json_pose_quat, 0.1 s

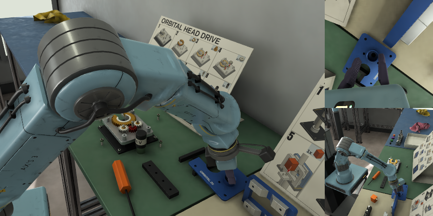R 602 -64 44, 33 -10 -94, -53 -84 -10, 43. Base. Camera 221 -458 542, 36 77 -52, 92 -40 5
{"arm": {"position": [0.602, -0.064, 0.044], "rotation": [0.002, 0.943, -0.281, 0.178], "gripper": 0.043}, "base": [0.000, 0.000, 0.000]}

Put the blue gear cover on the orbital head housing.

{"arm": {"position": [0.603, -0.063, 0.028]}}
